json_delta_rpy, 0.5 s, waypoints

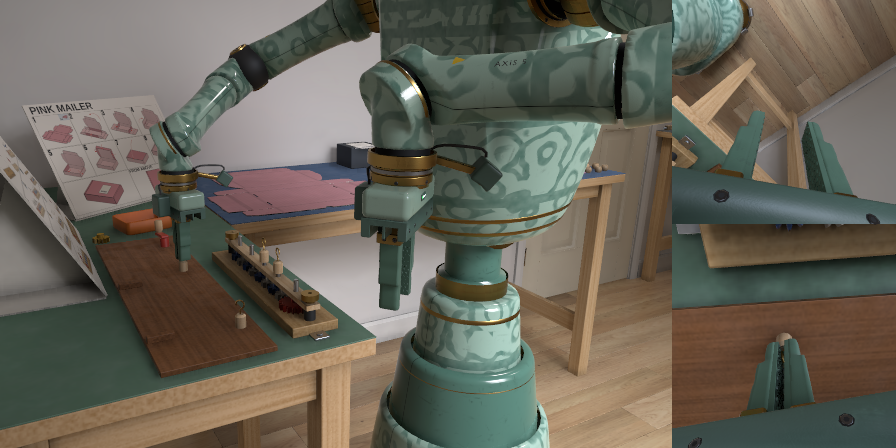R 445 -275 41, 0 0 -100, -17 99 0, 3. L 349 279 153, 0 -1 -100, 76 65 0, 35. Base. Camera 694 790 403, -45 -85 -28, -88 47 1

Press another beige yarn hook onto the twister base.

{"right": {"position": {"x": -4.7, "y": 3.9, "z": 46.6}, "rotation": {"roll": 0.0, "pitch": -0.1, "yaw": -4.6}, "grip": 0.00}, "left": {"position": {"x": 0.1, "y": 0.1, "z": 0.0}}}
